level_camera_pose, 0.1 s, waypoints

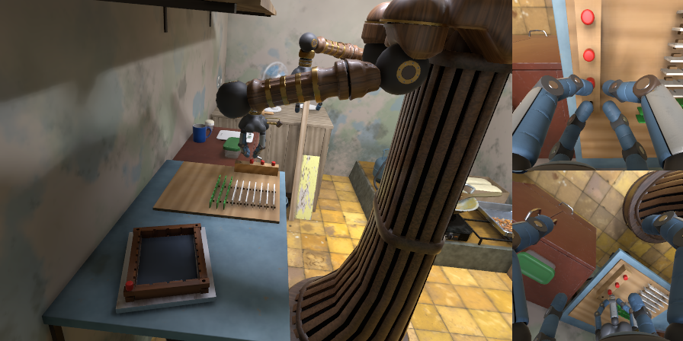R 241 368 1549, 0 100 0, -22 0 -97, 157, tips 0 -89 179, 89 0 179, 0 88 179, -88 0 179. L 26 552 1342, 0 100 -1, 66 -1 -75, 27, tips 0 23 179, 23 0 178, 0 -23 179, -24 1 179. Base. Camera 665, 4 43 90, 100 -8 0
R560592637500600500478500403157t500500500i500500500m500500500r500500500 L507638585500600499566499425027t500500500i500500500m500500500r500500500 B500500500

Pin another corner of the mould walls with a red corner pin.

R560592637500600500478500403158 L507640589500600500566500425027
